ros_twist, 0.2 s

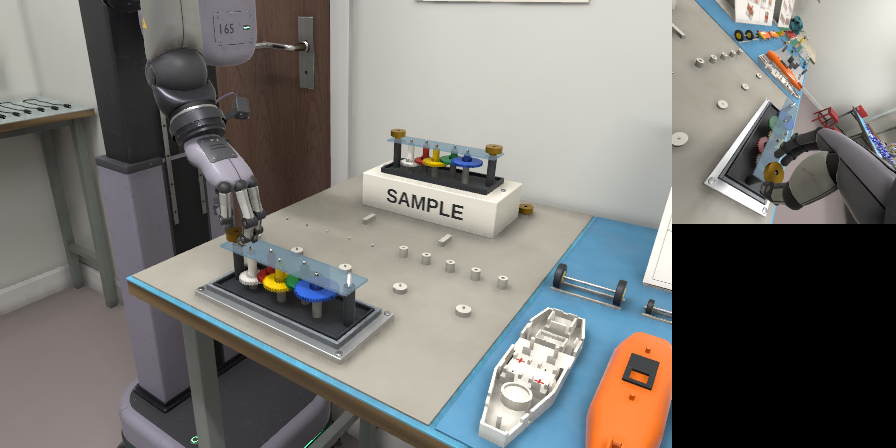R 375 -252 79, -1 0 -100, 97 -22 -1, 31, tips 13 17 104, 20 60 105, 5 61 105, -8 34 55. Base. Camera 822 -649 342, -55 73 -40, 80 60 0

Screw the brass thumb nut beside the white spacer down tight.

twist: {linear: {x: -0.003, y: 0.002, z: -0.003}, angular: {x: -0.01, y: -0.03, z: 1.64}}
gripper: {position: 0.030}
thumb: {thumb_x: 0.000, thumb_y: 0.000, thumb_z: 0.000}
index: {index_x: 0.000, index_y: 0.000, index_z: 0.000}
middle: {middle_x: 0.000, middle_y: 0.000, middle_z: 0.000}
ring: {ring_x: 0.000, ring_y: 0.000, ring_z: 0.000}
cmd_vel: {linear: {x: 0.000, y: 0.000}, angular: {z: 0.00}}
